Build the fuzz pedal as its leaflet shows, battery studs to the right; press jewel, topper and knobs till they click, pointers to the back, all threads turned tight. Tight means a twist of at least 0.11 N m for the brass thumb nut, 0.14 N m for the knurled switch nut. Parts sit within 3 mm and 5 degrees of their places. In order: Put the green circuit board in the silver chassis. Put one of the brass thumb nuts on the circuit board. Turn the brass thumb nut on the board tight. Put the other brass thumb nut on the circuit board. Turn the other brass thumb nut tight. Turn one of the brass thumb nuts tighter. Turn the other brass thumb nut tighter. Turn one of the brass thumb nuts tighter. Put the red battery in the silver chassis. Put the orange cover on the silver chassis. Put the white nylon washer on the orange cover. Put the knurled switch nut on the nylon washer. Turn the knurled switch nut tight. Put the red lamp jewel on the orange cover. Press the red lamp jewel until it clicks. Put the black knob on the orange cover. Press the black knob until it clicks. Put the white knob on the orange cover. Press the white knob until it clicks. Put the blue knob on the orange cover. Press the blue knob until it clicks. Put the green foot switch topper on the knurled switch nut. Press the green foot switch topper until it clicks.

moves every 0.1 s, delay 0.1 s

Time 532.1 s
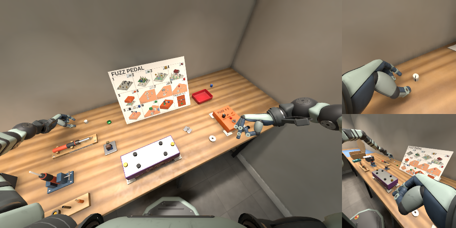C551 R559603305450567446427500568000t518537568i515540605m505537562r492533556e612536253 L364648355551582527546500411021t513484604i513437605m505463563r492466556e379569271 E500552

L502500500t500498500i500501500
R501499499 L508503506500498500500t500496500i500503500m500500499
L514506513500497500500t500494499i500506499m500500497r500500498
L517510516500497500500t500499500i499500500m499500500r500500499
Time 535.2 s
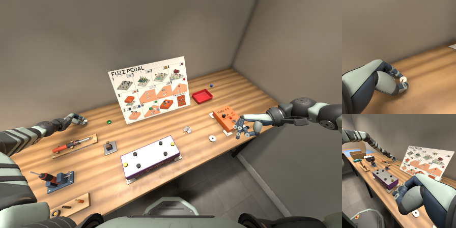C551 R556603304450567445426500567000t518537568i515540605m505537562r492533556e612536253 L372656363550582529551500414005t513473604i514447605m506463555r492466549e384573278 E500552

R472499483499495501500 L501489499i501510497m500500498r500499498
R468499481499495501500 L502484498500501500500
R470499483499495501500 L504476498500502500500
R476499486499495501500e498501508 L512474496500506500500
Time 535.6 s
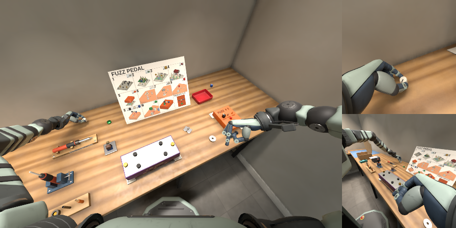C551 R544603297454565440421500561000t518537568i515540605m505537562r492533556e610534255 L373649362550582528550500413005t513473604i513447605m506463553r492465547e383567276 E500552

R484500489499497501500e499502506 L524476492500513500500m500499499r500499499
R491500493 L531480489500517500500
R497499496500499500500 L533482488500519500500
L533484488500519500500
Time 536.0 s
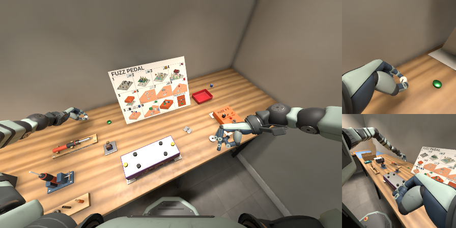C551 R538603294455564438419500558000t518537568i515540605m505537562r492533556e609534257 L384640358555582516529500404006t513473604i513447605m506462552r492464546e383559274 E500552

L534484488500519499500
L534485488500519499500
R501500499 L534486487500519500500
L533487487500519500500
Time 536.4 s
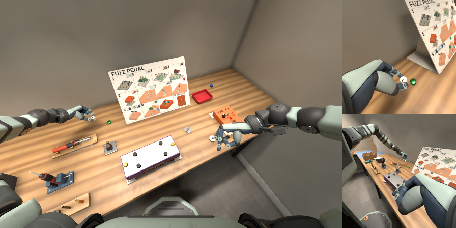C551 R538603294456564438419500558000t518537568i515540605m505537562r492533556e609534257 L399634352557582500500499400006t513473604i513447605m506462552r492464546e385553274 E500552

L533488488501519499500
L533490488500519499500
L533490488500519500500
L534491488500519500500
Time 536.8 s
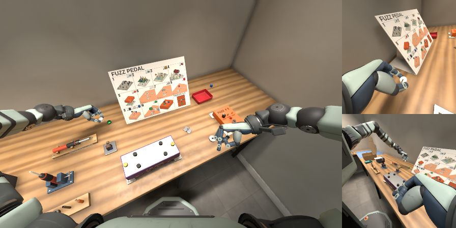C551 R538603294456564438419500558000t518537568i515540605m505537562r492533556e609534257 L413630346555582484472500404006t513473604i513447605m506462552r492464546e388549277 E500552

L534491488500519500500
L534491487500519500500
L533491487500518499500
L533491488500518499500
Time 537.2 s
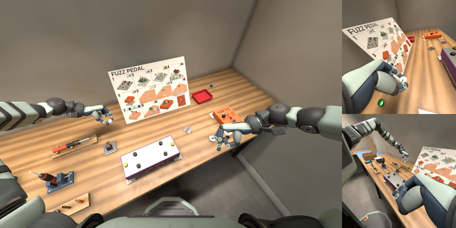C551 R538603294456564438419500558000t518537568i515540605m505537562r492533556e609534257 L428626340548582469446499416006t513473604i513447605m506462552r492464546e394545281 E500552

L533492488501519500500
L533492487500519500500
L533491487500518500500
L533491488500518500500
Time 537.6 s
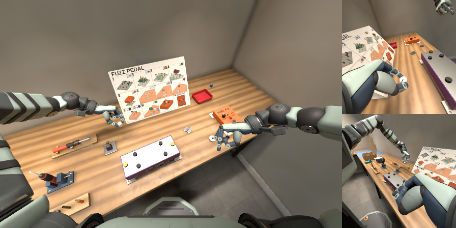C551 R538603294456564438419500558000t518537568i515540605m505537562r492533556e609534257 L442623335537582456424499434006t513473604i513447605m506462552r492464546e401542286 E500552

L533491487500518500500
L534491487500519499500
L534492487500519499500
L534493487500518500500
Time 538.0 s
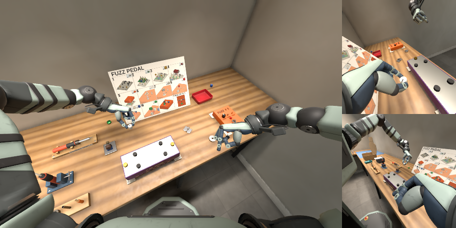C551 R538603294456564438419500558000t518537568i515540605m505537562r492533556e609534257 L456620329524582447409500459006t513473604i513447605m506462552r492464546e410540291 E500552

L533494487500518500500
L533495487500519499500
L533497487501518499500
L533499487501518500500
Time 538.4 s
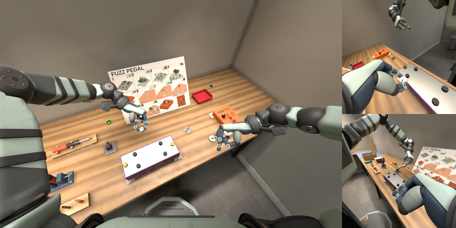C551 R538603294456564438419500558000t518537568i515540605m505537562r492533556e609534257 L471618323508582443401500486006t513473604i513447605m506462552r492464546e421539296 E500552

L533501486500518500500
L533502486500518500500
L533502486500519500500
L531502487500518500500
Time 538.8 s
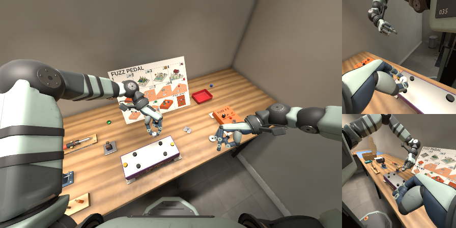C551 R538603294456564438419500558000t518537568i515540605m505537562r492533556e609534257 L485619317491582443401499514006t513473604i513447605m506462552r492464546e434542301 E500552

L528502488500515499500
L522502490500512499500
L515501492500509500500
L508500495501505500500
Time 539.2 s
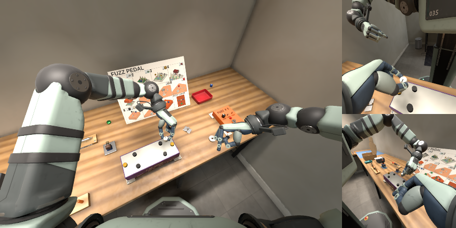C551 R538603294456564438419500558000t518537568i515540605m505537562r492533556e608534256 L495620313481581445406500533006t513473604i513447605m506462552r492464546e443545303 E500552

Lt502492498
hold
L499499499500500500500
hold
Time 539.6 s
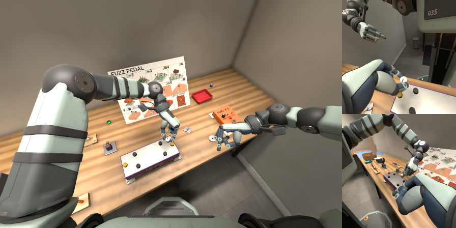C551 R538603294456564438419500558000t518537568i515540605m505537562r492533556e608534257 L496620313480582446406500535006t514474604i513447605m506462552r492464546e445545303 E500552

L499500499
hold
hold
R497499499 L497500499
hold
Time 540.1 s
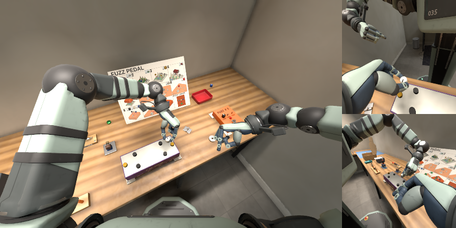C551 R538603294456564438419500558000t518537568i515540605m505537562r492533556e608534257 L496620313480582446406500535006t514474604i513447605m506462552r492464546e444545303 E500552

hold
hold
hold
Lt500491498 B501495500
B502485500
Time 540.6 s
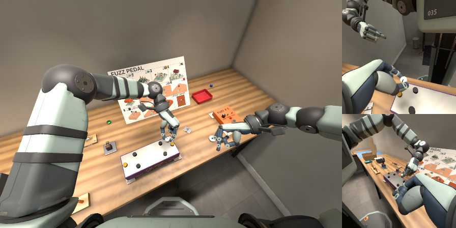C551 R538603294456565438419500558000t518537568i515540605m505537562r492533556e609534257 L496620313480582446406500535006t514474604i513447605m506462552r492464546e445545303 E500552

B504473501
B505462501
B507453501
B508448501
